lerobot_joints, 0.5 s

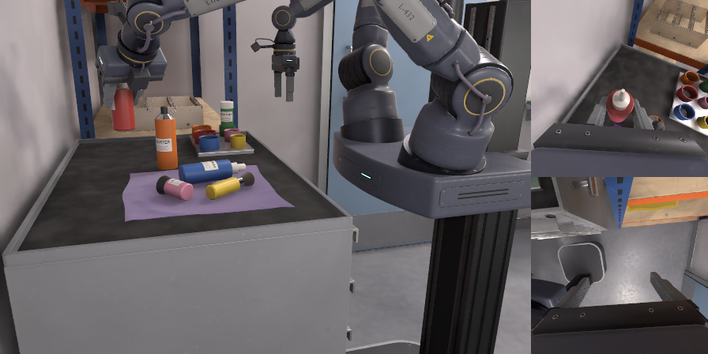R joints -13 -17 -52 123 -34 58 -24, 210 -441 1053, 0 0 -100, 0 -100 0, 110. L joints -11 53 2 59 21 49 -69, 668 -23 1107, 27 -65 -71, -92 -39 0, 42. Torso joints 592. Base. Camera 625 897 1216, -25 -92 -29, -97 26 0
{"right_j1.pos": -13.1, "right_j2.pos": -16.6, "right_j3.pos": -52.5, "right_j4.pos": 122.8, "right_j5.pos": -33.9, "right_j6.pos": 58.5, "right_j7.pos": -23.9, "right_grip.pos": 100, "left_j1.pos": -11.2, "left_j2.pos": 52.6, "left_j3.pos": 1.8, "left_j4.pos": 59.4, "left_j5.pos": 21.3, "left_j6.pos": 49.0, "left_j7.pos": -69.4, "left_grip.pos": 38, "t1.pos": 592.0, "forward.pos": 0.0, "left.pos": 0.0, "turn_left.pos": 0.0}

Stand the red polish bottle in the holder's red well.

{"right_j1.pos": -13.1, "right_j2.pos": -16.6, "right_j3.pos": -52.5, "right_j4.pos": 122.8, "right_j5.pos": -33.9, "right_j6.pos": 58.5, "right_j7.pos": -23.9, "right_grip.pos": 100, "left_j1.pos": -20.5, "left_j2.pos": 51.2, "left_j3.pos": 4.1, "left_j4.pos": 71.7, "left_j5.pos": 20.6, "left_j6.pos": 37.9, "left_j7.pos": -65.9, "left_grip.pos": 31, "t1.pos": 592.1, "forward.pos": -0.1, "left.pos": 0.1, "turn_left.pos": 0.0}
